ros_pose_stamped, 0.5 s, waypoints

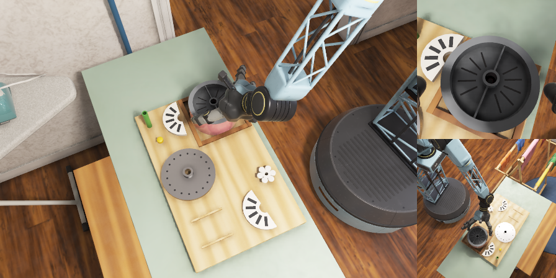R 697 -344 149, 13 -65 -74, -98 -22 2, 147, tips 0 -87 176, 30 121 160, 0 83 178, -30 121 161. Camera 990 136 1076, -20 -38 -90, -85 52 -3
pose: {position: {x: 0.6973, y: -0.3441, z: 0.1491}, orientation: {x: 0.732, y: -0.580, z: 0.273, w: 0.231}}
gripper: {position: 0.1473}
thumb: {thumb_x: 0.0000, thumb_y: -0.0872, thumb_z: 0.1764}
index: {index_x: 0.0303, index_y: 0.1214, index_z: 0.1600}
middle: {middle_x: 0.0000, middle_y: 0.0834, middle_z: 0.1785}
ring: {ring_x: -0.0303, ring_y: 0.1207, ring_z: 0.1606}

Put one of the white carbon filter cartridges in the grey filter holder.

pose: {position: {x: 0.7139, y: -0.2795, z: 0.1477}, orientation: {x: 0.874, y: -0.383, z: 0.269, w: 0.126}}
gripper: {position: 0.1133}
thumb: {thumb_x: 0.0000, thumb_y: -0.0718, thumb_z: 0.1764}
index: {index_x: 0.0303, index_y: 0.1243, index_z: 0.1572}
middle: {middle_x: 0.0000, middle_y: 0.0631, middle_z: 0.1782}
ring: {ring_x: -0.0303, ring_y: 0.1245, ring_z: 0.1571}
